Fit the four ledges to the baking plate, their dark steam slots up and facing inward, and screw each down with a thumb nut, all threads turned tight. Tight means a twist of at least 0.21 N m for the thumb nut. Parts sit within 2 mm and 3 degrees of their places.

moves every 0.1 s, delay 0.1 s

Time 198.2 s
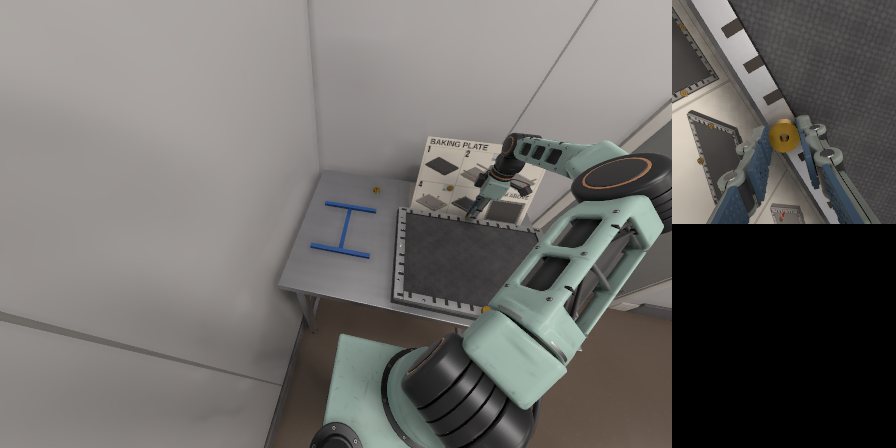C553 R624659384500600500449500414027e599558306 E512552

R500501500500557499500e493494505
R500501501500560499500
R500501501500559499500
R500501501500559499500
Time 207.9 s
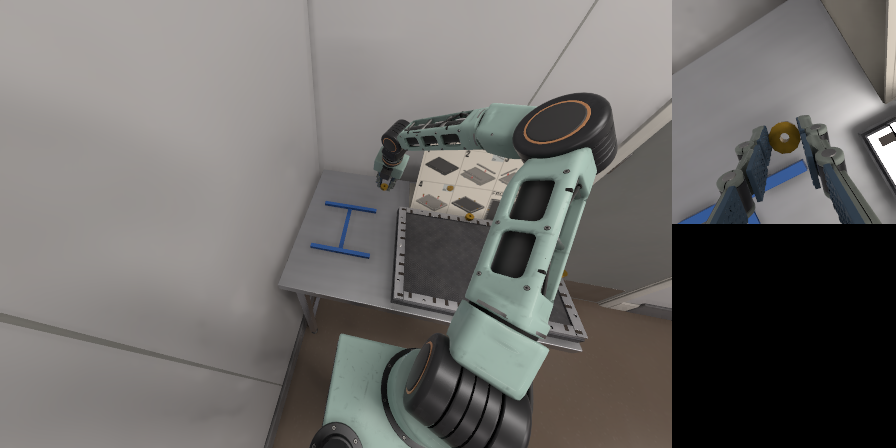C553 R546649411508592539589512455028e576543316 E512552

R504500435503502503500e498461461
R503501435496503500500e494469468
R504503436490504497500e492477475
R504505436486504495500e492483481
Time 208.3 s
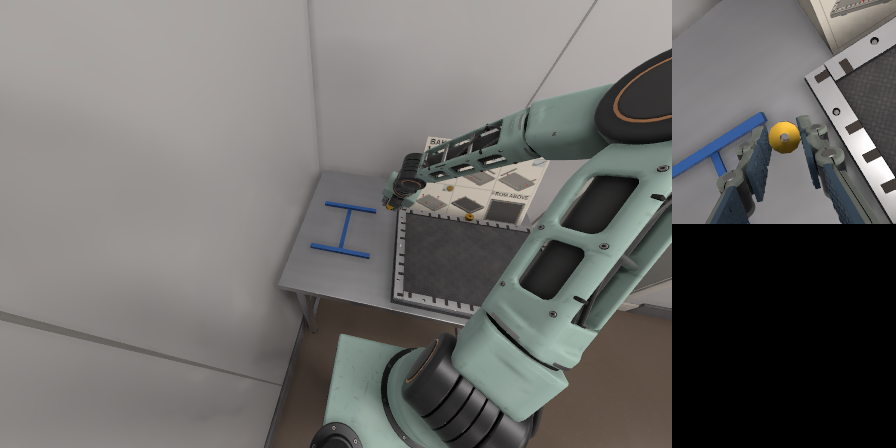C553 R548649380506590544587517453028e575523295 E512552

R504507440485504495500
R504509445487504496500
R502509457491503497500
R501507471
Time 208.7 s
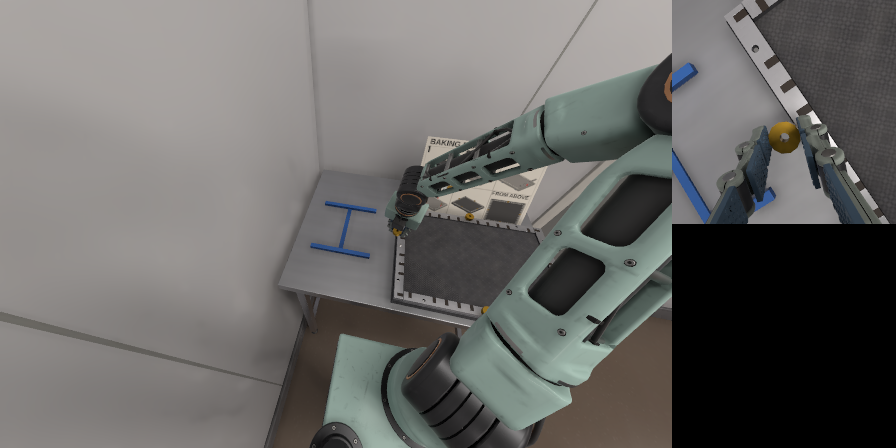C553 R550652355514595526584503446028e571517290 E512552

R500504485
R500502494499501500500
hold
R500501501499500500500
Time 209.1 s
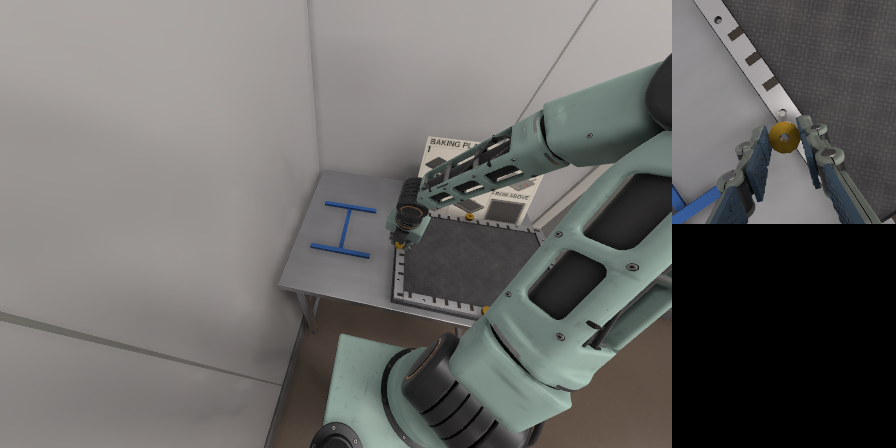C553 R550654349515596524583500445028e570517289 E512552

hold
hold
R503499505
R506500509
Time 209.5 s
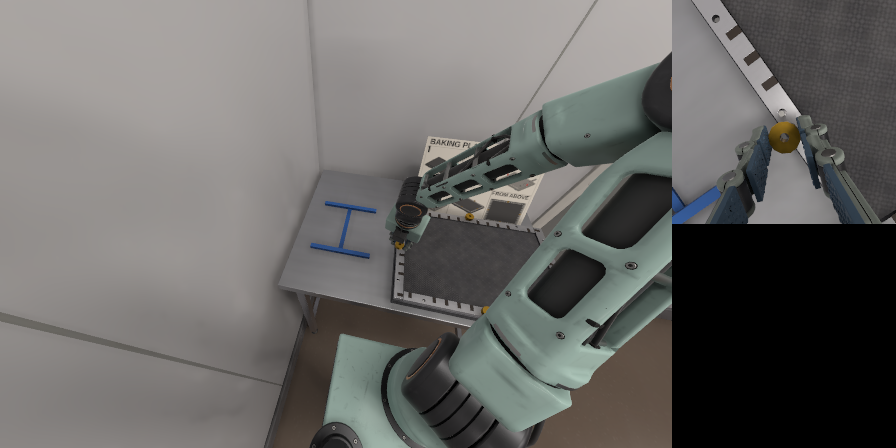C553 R550654349515596523583500445028e571517290 E512552

R507502510
R506503509
R504503505
R502504503
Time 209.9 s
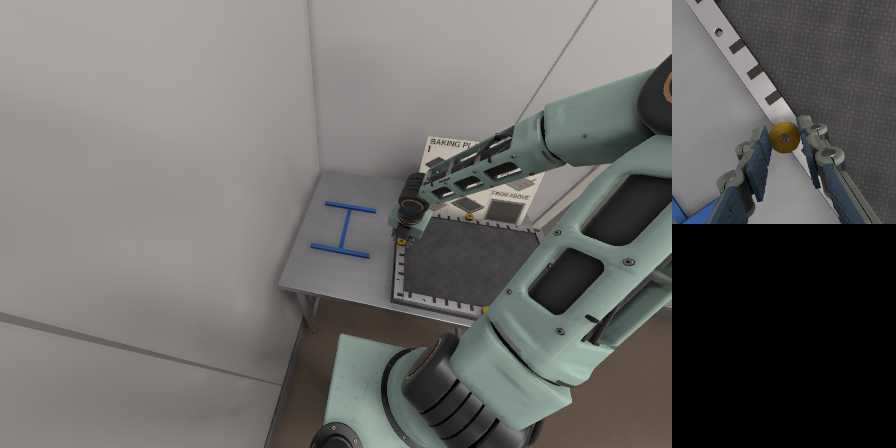C553 R552655353515596523583500445028e573519291 E512552

R500504501501500500500
R499505500
R500505499
R500504500
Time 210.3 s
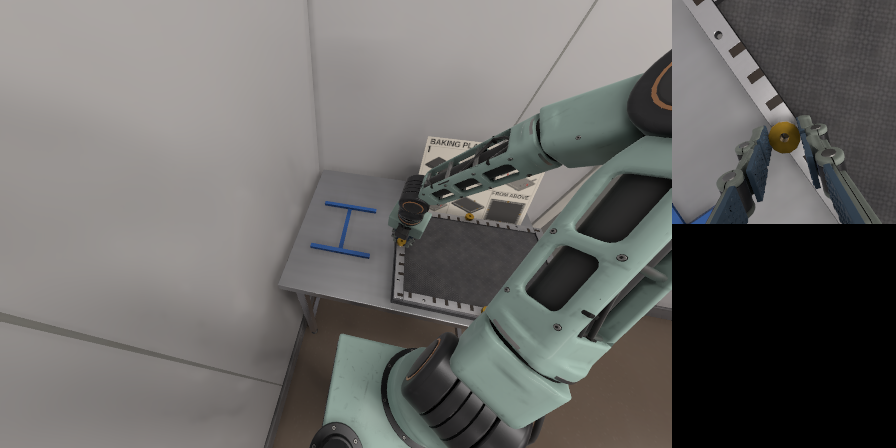C553 R553656354515596523583500445028e573520293 E512552

R500503500
hold
hold
R499501501500504500500e502503503
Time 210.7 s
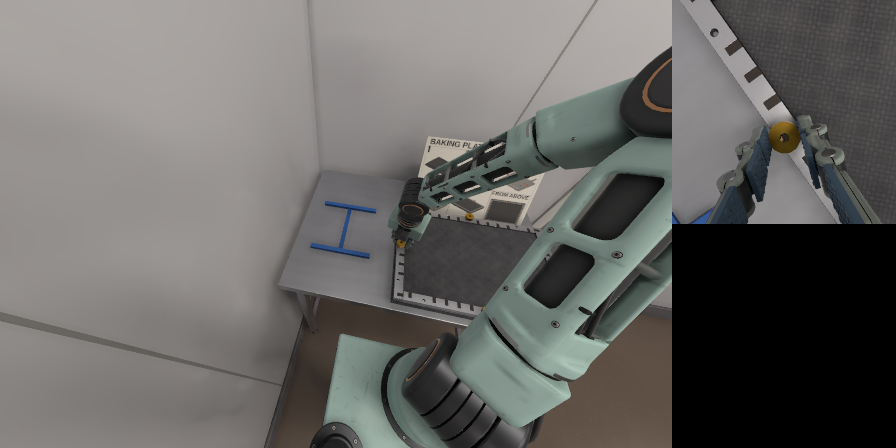C553 R553658354515596523583500445028e573521294 E512552

R500502501499512501500
R501503502495527506500
R501503502491541511500
R501503502491548515500e523519506
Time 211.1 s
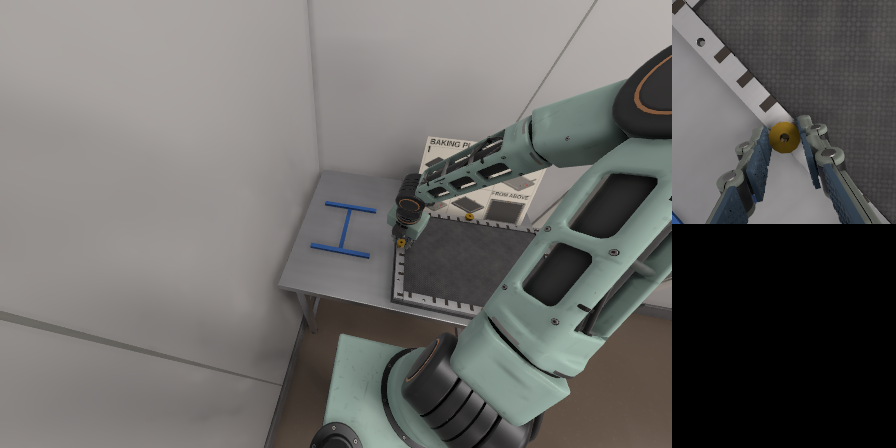C553 R553658354515598513564500423028e577525297 E512552

R501503501494550515500
R500502500498552510500
R500502500500556504500
R499502500500557500500
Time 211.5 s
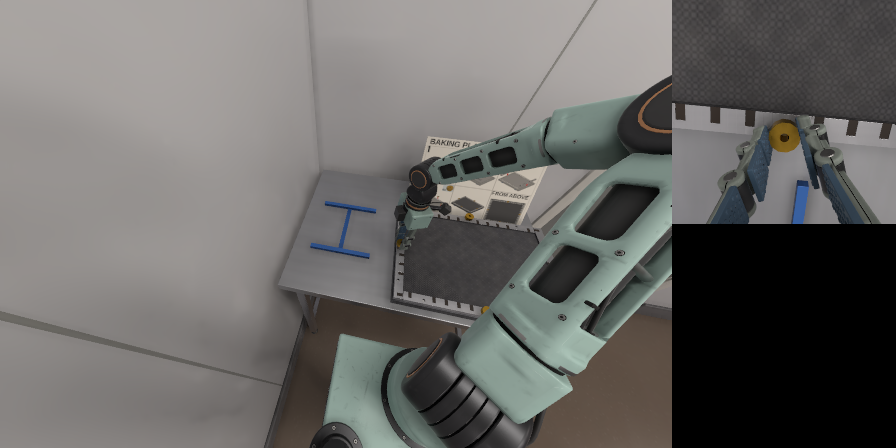C553 R553658355500600500504500400027e581528297 E512552

R499502500500557499500
R499502500500557499500e479490504
R499501500500557499500
R499501500500558500500
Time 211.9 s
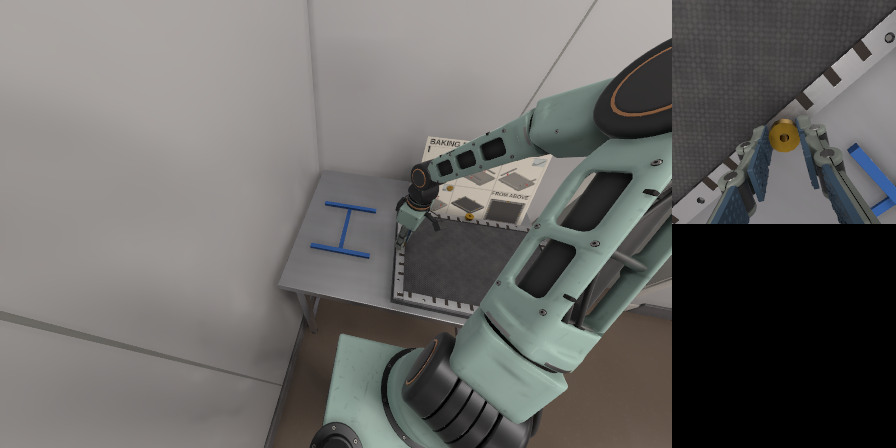C553 R554658354500600500421500439027e571523299 E512552

R499501500500558499500
R499501500500557499500
R499501501500557499500
R499501501500557499500
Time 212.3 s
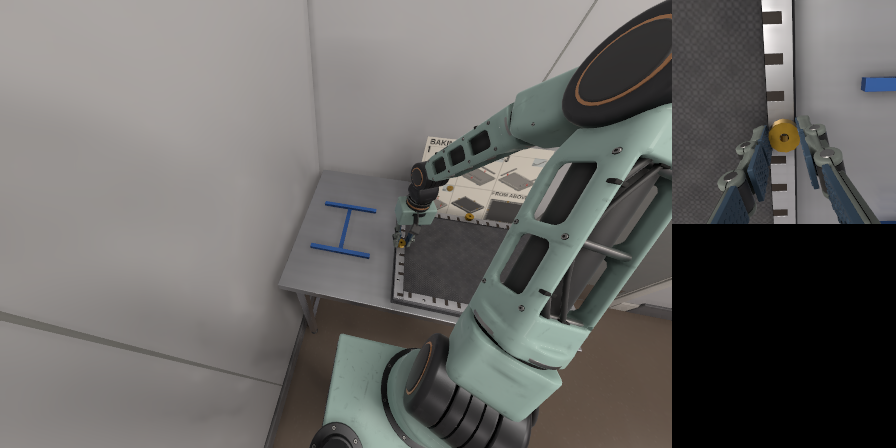C553 R553658354500600500402500521027e561520300 E512552

R499501501500556499500e483497503
R499501501500556499500
R499501501500557499500
R499501501500557499500
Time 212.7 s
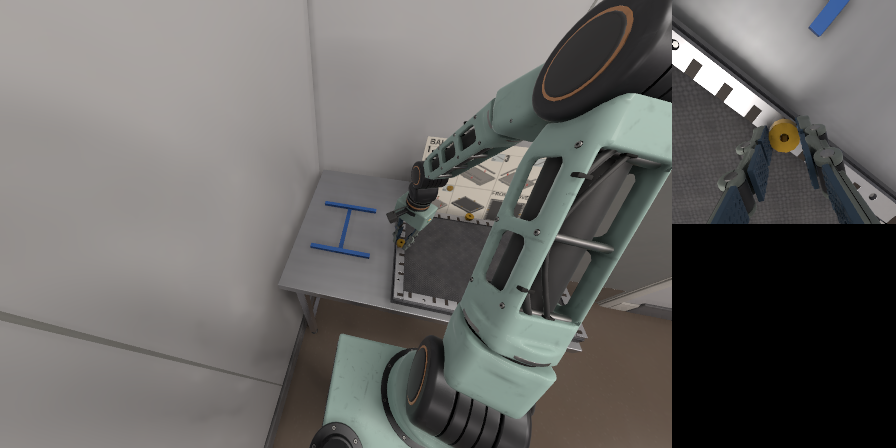C553 R553658354500600500450500587027e553518302 E512552

R500501501500557499500
R500501501500557499500
R500501501500557499500
R500501501500557499500
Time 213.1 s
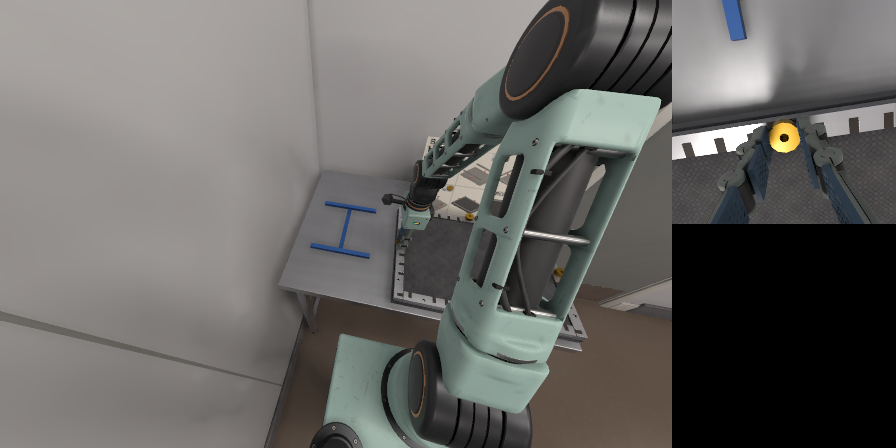C553 R553658355500600500533500594027e545518303 E512552

R500501501500556499500e484501504
R500501501500557499500
R500501501500556500500
R500501500500557500500
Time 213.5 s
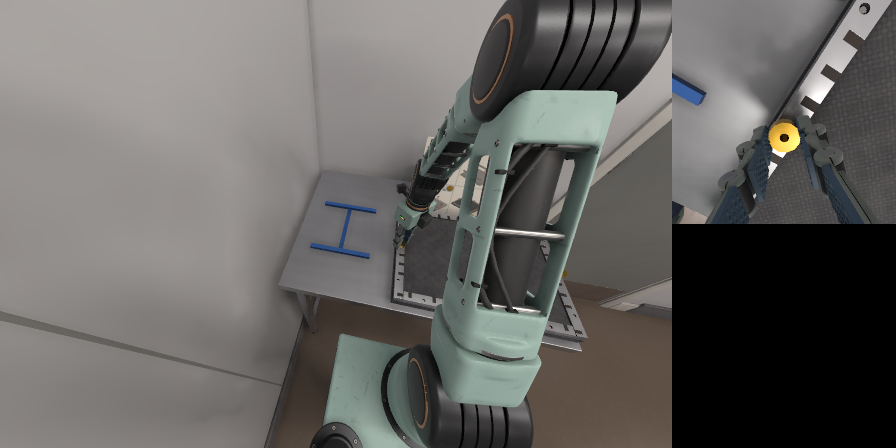C553 R553659355500600500588500547027e540518304 E512552

R500501500500553499500e468506506
R500501500500533500500
R500501501500512500500
hold
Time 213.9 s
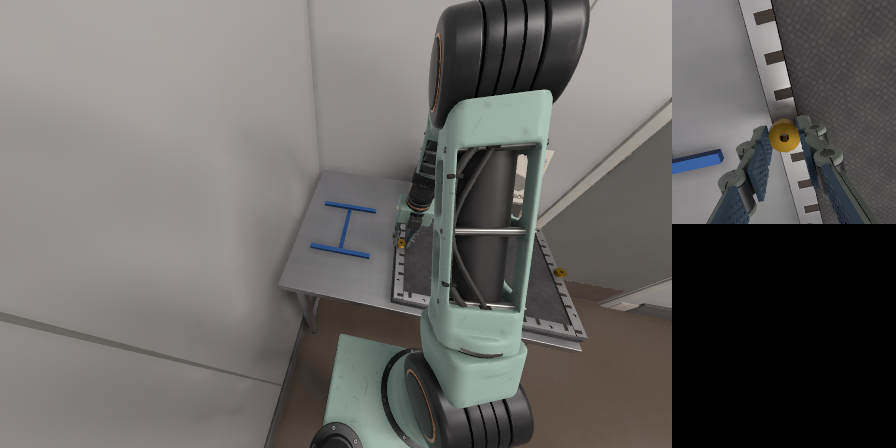C553 R554659355500600501598500478027e530519306 E512552

hold
R499501501500499500512
hold
R500501500
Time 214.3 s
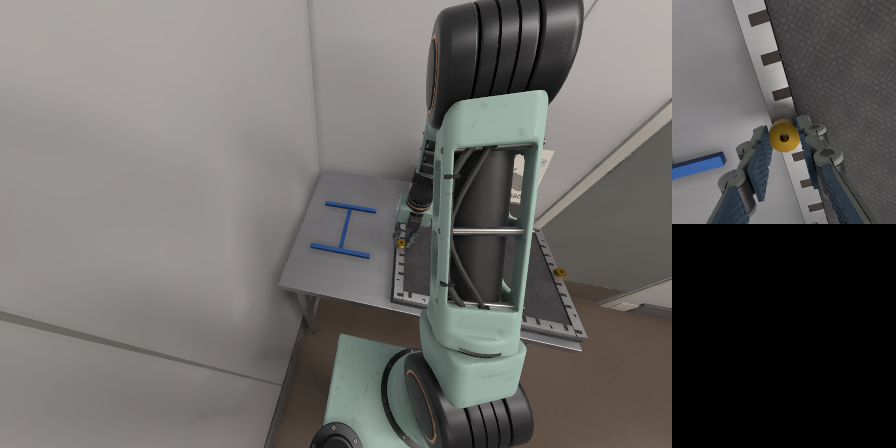C553 R553659355500600501597500477032e530520306 E512552

hold
R500500499500496500500e495501501
R500499499500477500500e496501500
R500499499500456500500
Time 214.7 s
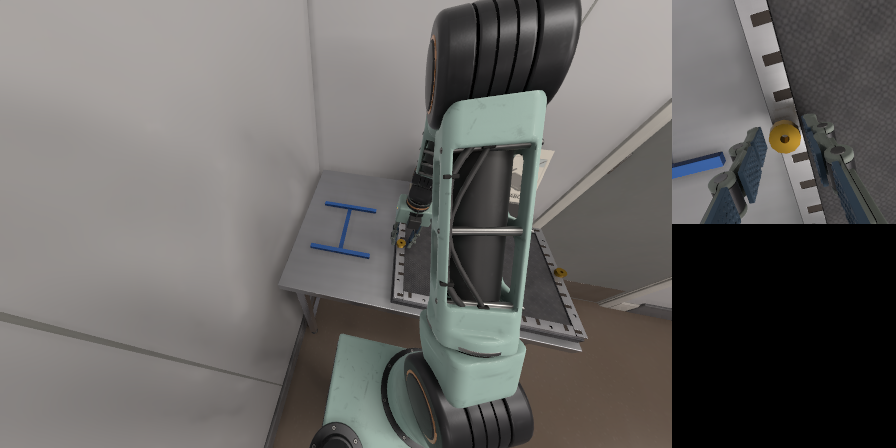C553 R553659355500600501598501479039e529520306 E512552

R500499500500445500500
R501500500500444500500
R500500500500443500500
R500500500500443500500
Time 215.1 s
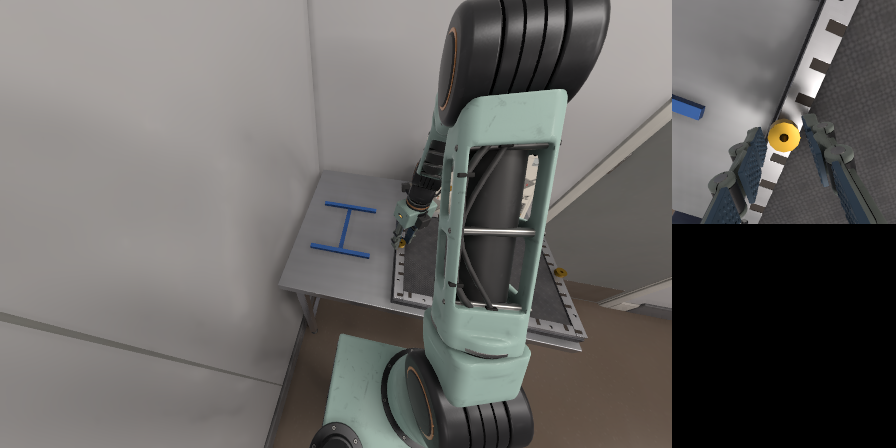C553 R553659355500600500586500550039e534519305 E512552

R500500500500444500500
R500500500500444500500
R500500500500444501500
R500500500499444501500
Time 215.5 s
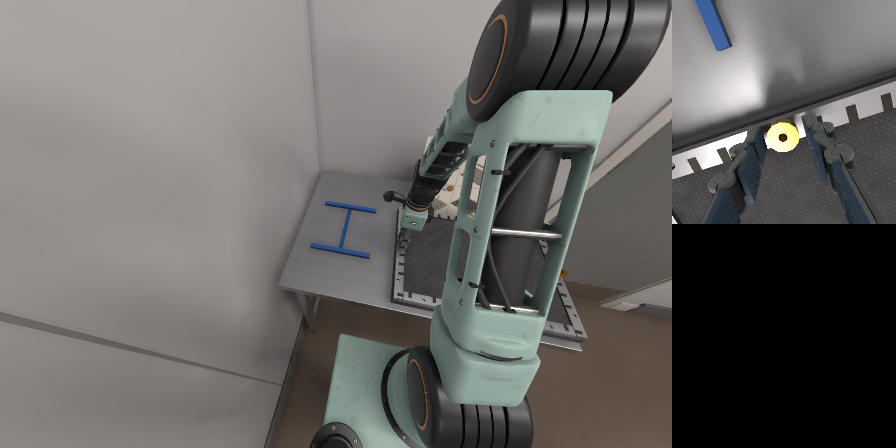C553 R553659355500600500519499598039e541518304 E512552

R500500500499445500500e521500497
R500500500500443500500
R500500500500444501500
R500500500500445501500
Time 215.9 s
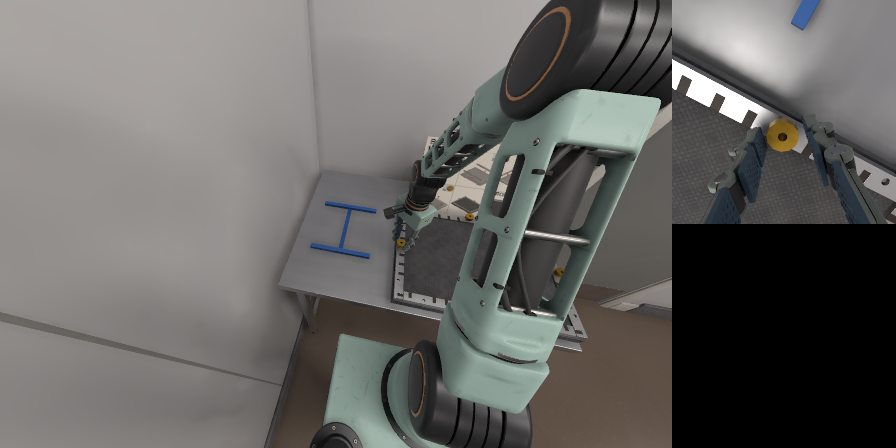C553 R553659355500600500431500572039e551518302 E512552

R500500500500444501500
R500501499500444500500
R500501500500444500500
R500500500500443500500
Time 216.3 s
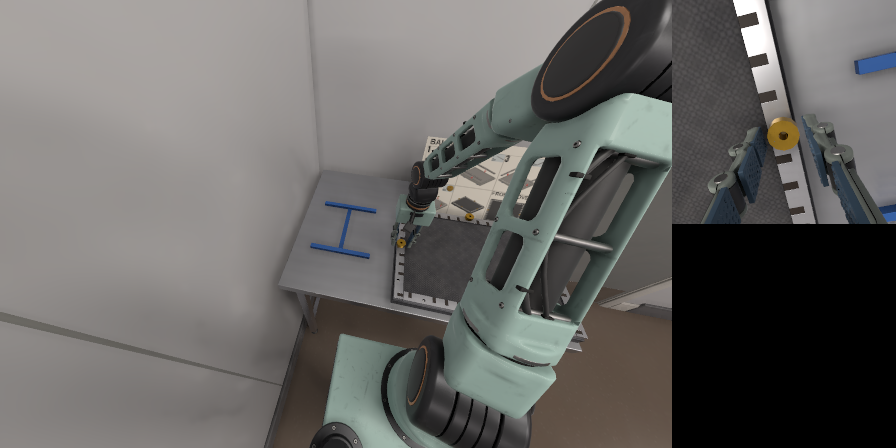C553 R553659355500600500400500508039e557519301 E512552

R500500500500443501500
R500500499499444501500
R500500500500444500500
R500500501500445500500e522508497
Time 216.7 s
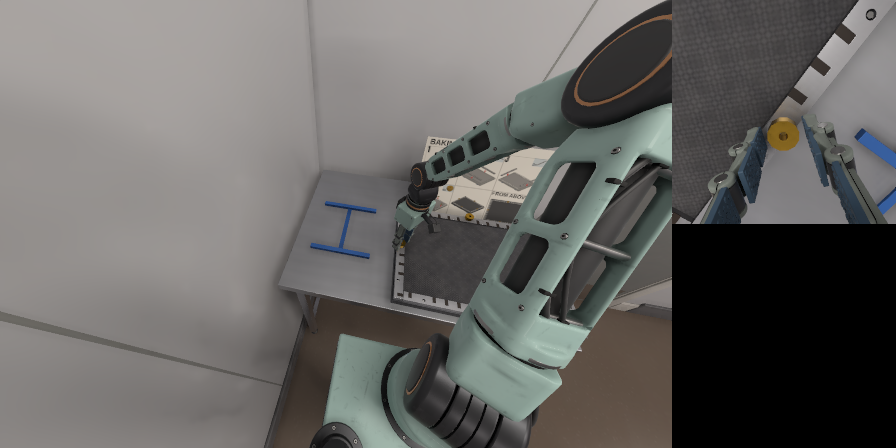C553 R553659354500600500436500423039e567521299 E512552

R500500500500444500500
R500500500500444501500
R499501499500443501500
R500501500500448500500
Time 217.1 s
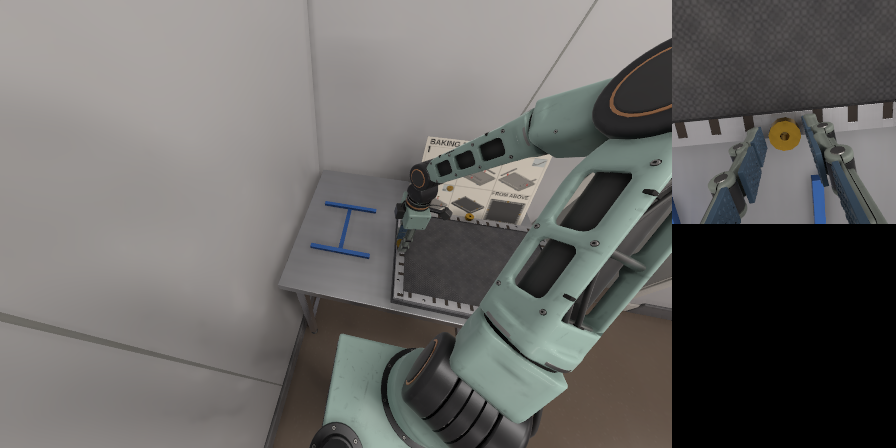C553 R553658355500600500516500401039e577526298 E512552

R500500501500468500500
R500500500
hold
hold
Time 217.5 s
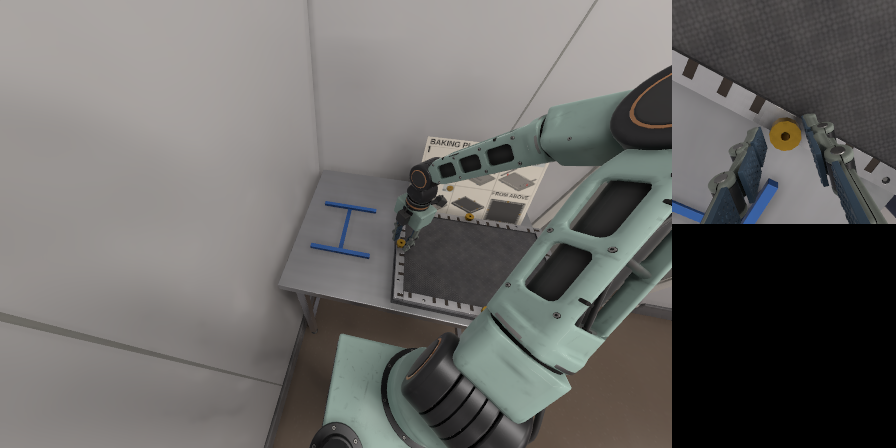C553 R553659355500600500553500415039e580527298 E512552

R500500500500500500461
hold
hold
hold
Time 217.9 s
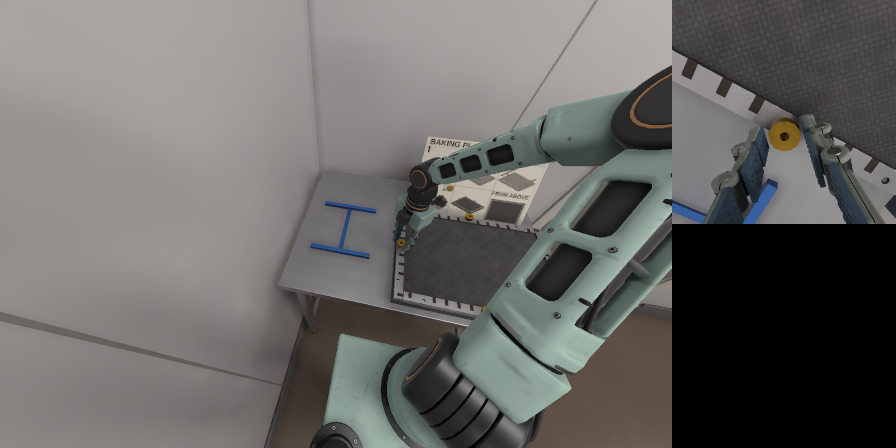C553 R553659354500600500553500415027e580527298 E512552

hold
hold
R500500501500504500500
R500500501500524500500
